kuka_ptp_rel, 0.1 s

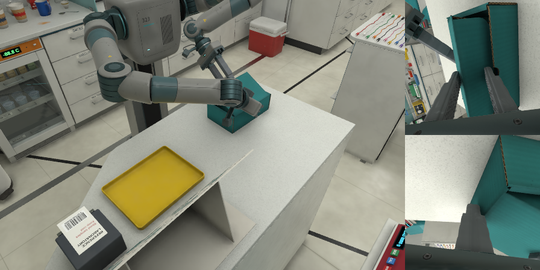R joints 90 24 -94 73 -48 62 -58, 682 27 62, -16 69 -70, -99 -13 10, 0. L joints 113 12 -112 137 51 -95 41, 553 30 110, 79 3 -61, -61 -2 -79, 43. Torso joints 636. Base. Camera 1212 -675 718, -57 48 -67, 66 75 -2

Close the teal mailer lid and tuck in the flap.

L: PTP_REL {A1 0.03, A2 -0.06, A3 0.03, A4 0.09, A5 0.07, A6 -0.08, A7 0.11}
L: GRIP(42.6)
